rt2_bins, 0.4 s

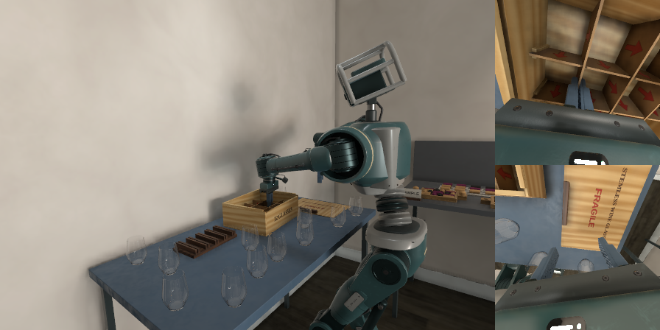R 339 -235 979, 1 1 -100, 34 -94 0, 76. L 525 -37 862, 0 0 -100, -7 100 0, 2. Base. Camera -281 1076 1281, 64 -75 -15, -77 -64 -4

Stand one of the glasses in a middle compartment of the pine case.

0 128 128 128 128 128 128 79 128 128 127 128 128 128 204 128 128 128
